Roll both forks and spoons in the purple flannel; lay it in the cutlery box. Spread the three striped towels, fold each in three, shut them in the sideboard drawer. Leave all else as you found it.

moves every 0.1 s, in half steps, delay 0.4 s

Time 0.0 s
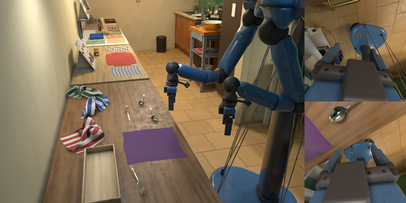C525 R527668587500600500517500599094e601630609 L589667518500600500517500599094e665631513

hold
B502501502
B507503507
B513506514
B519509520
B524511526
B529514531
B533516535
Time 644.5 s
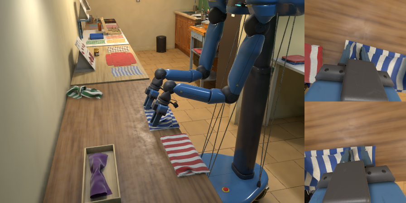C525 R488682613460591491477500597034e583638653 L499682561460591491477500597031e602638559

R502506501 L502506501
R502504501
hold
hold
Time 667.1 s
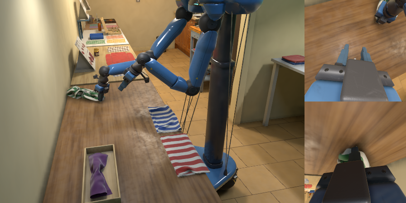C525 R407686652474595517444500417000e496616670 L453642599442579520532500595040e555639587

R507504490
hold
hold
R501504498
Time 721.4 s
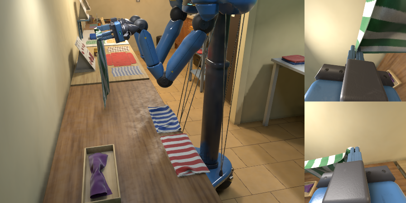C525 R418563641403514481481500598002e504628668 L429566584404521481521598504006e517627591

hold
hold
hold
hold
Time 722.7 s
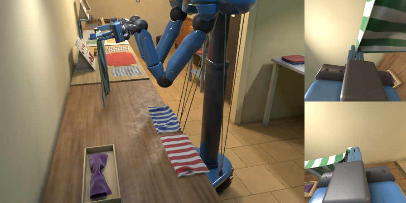C525 R418563641403514481481500598002e504628668 L429566584404521481521598504006e517627591

hold
hold
hold
hold
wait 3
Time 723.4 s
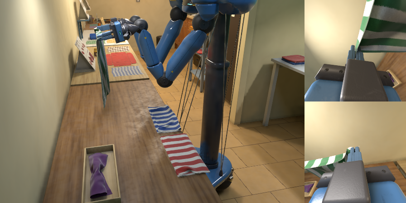C525 R418563641403514481481500598002e504628668 L429566584404521481521598504006e517627591

hold
hold
hold
hold
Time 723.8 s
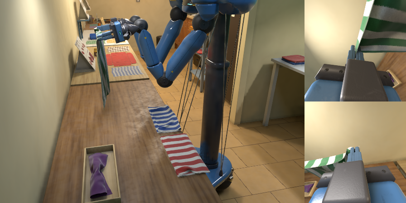C525 R418563641403514481481500598002e504628668 L429566584404521481521598504006e517627591

hold
hold
hold
hold
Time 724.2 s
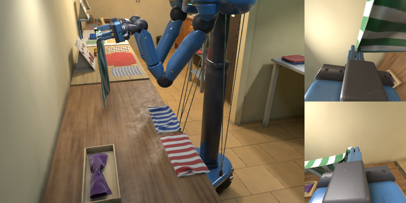C525 R418563641403514481481500598002e504628668 L429566584404521481521598504006e517627591

hold
hold
B498499500
L502500501500500500500 B491496500
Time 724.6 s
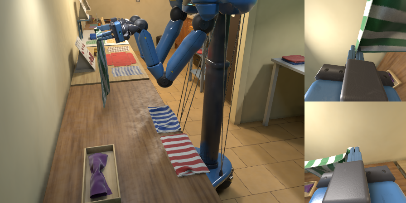C525 R418563641403514481481500598002e504628668 L429566584404521481521598504006e517627591

B482492500
R508496506500500500500 B474489500
B467486500
L509494504 B459483500
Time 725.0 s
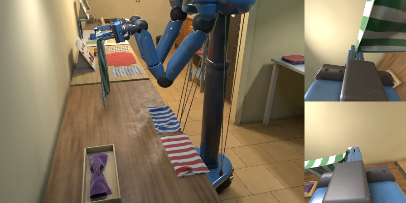C525 R418563641403514481481500598002e504628668 L429566584404521481521598504006e517627591

B453481500
B449479499
B446477499
B443475500
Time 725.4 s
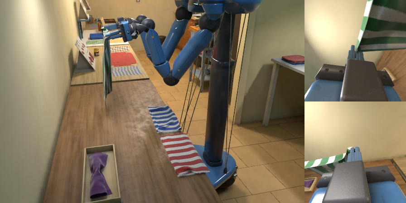C525 R432563650403514481481500598002e518628678 L443566593404521481521598504006e531626601

B440474500
B440475500
B441475500
B443476500
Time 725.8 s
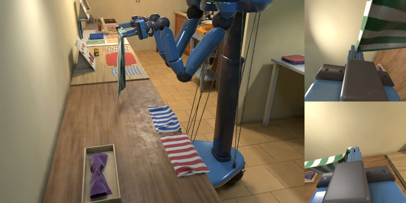C525 R451563663403514481481500598002e534628689 L462566606404521482520598504006e547627611

B445477500
B450479499
B455481499
B461484500
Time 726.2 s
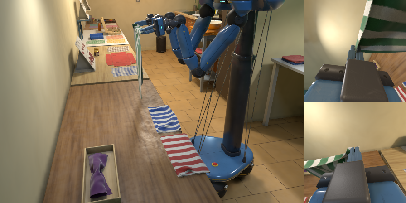C525 R478563682403514481481500598002e564628709 L489565625404520481520598504006e577627632

B468486500
B476489500
B483493500
B492497500
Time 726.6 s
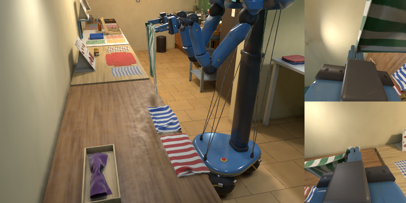C525 R495563694403514481481500598002e578628719 L506565636404521481520598504006e592627642

hold
hold
hold
hold
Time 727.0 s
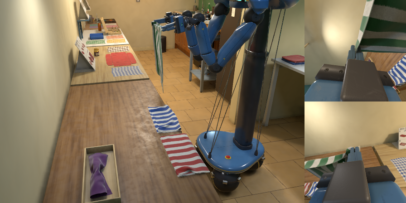C525 R504563700403514481481500598002e589628726 L515565642404521482520598504006e602627649

hold
hold
hold
hold
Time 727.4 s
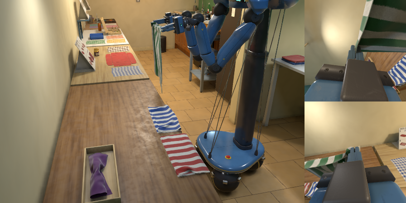C525 R503563699403514481481500598002e589628726 L513566641404521482520598504006e602627649

hold
L500500500
hold
hold
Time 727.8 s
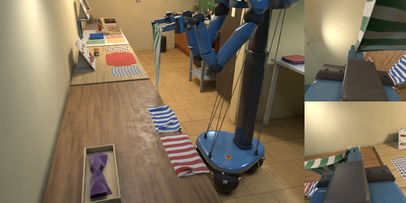C525 R504563699403514481481500598002e589628726 L514565642404521481521598504006e602627649

hold
hold
hold
hold
